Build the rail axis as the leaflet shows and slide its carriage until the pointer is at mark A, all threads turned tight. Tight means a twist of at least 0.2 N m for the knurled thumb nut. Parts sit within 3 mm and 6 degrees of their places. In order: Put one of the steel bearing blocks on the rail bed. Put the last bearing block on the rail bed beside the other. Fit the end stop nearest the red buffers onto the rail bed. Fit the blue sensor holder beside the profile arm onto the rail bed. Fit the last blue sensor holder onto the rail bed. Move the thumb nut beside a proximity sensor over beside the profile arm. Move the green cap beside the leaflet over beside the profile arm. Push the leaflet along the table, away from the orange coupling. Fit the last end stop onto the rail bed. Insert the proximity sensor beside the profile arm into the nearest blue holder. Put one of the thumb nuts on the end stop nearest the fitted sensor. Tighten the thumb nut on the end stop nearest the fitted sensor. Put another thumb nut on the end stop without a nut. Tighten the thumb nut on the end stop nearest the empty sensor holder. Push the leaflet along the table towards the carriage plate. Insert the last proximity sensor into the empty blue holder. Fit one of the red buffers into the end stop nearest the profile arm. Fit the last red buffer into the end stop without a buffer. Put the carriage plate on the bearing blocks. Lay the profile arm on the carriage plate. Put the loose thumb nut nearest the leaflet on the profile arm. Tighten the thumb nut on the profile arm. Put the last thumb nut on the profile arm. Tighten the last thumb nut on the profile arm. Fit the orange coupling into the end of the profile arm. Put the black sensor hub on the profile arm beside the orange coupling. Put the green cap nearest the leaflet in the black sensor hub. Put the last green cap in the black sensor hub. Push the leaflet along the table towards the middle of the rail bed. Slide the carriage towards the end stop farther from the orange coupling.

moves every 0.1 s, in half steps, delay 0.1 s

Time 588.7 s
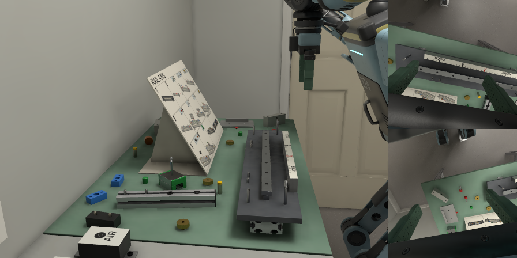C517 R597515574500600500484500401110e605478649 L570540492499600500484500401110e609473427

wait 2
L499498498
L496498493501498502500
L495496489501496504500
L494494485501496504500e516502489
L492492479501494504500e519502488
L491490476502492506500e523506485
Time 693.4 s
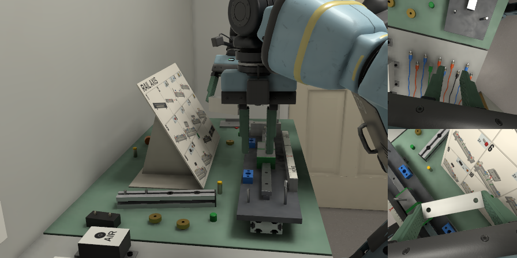C517 R518551494470587460420501560092e567500589 L524550392500600500599500484028e570520338

B489538500
B489538500
B489538500
B489537500
B489535500
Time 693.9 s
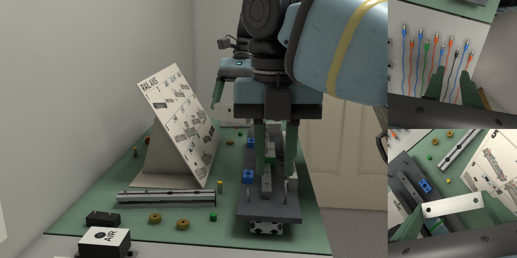C517 R521551472470587460420501560092e569500567 L527550370500600500599500484028e573520316

B490533500
B491531500
B492529500
B492526500
B493523500
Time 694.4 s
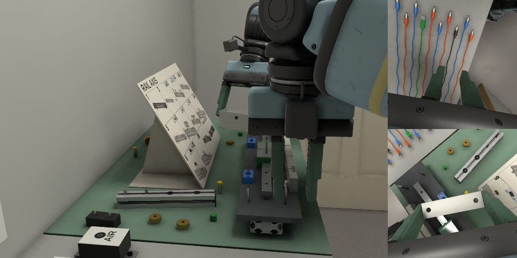C517 R523551454470587460420500560092e571500549 L529550353500600500599500484028e575520298

B494520500
B495517500
B496513500
B497509500
B499505500
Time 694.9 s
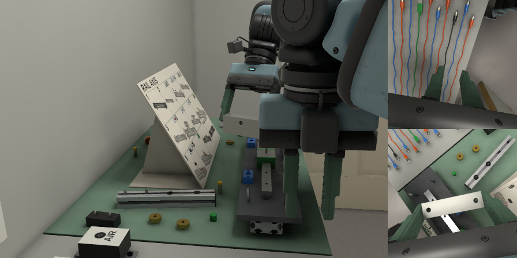C517 R524551445470587460420500560092e573500538 L531550343500600500599500484028e577520287

hold
hold
hold
hold
hold
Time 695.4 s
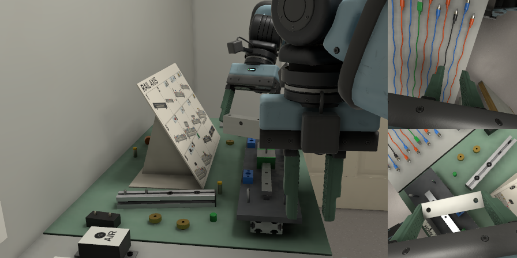C517 R524551444470587460420501560092e573500537 L530550342500600500599500484028e577520286

hold
hold
R506506484500492500500
R512516463500482500500
R520528440500470500500
R523534422500460500500
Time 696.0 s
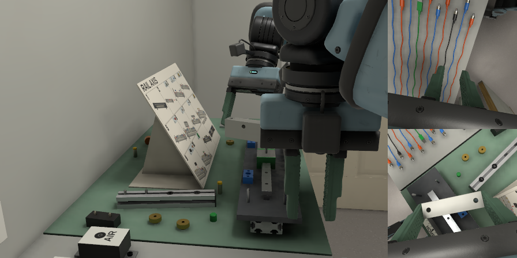C517 R526553441473587458416501555092e571501535 L531550342500600500599500484028e577520286

R527540415498456501500
R526538419498460501500e458530442
R521530437498468501500e470520455
R515518458501478502500
R508506479
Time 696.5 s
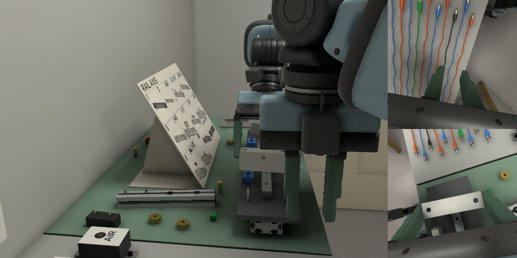C517 R532563420490587451402501522092e560508521 L531550342500600500599500484028e577521286

R503500495500496500500
hold
hold
R500500500
R500504500
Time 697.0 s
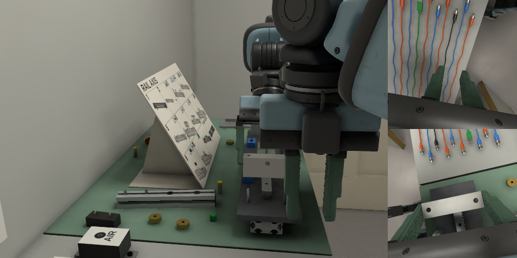C517 R533564418492587451401500517092e559509519 L531550342500600500599500484028e577521286

R500506500
R500508500
R500508500
R502510499
R502510499
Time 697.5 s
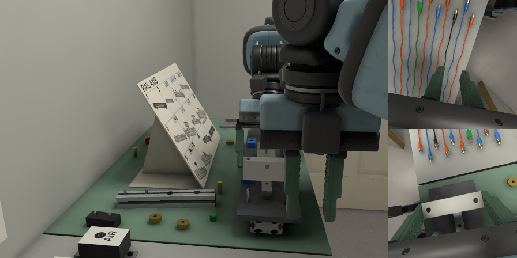C517 R533566418492587451401500517092e559510519 L531550342500600500599500484028e577521286

R500508500
R500508500
R500508500
R500508500
R500508500
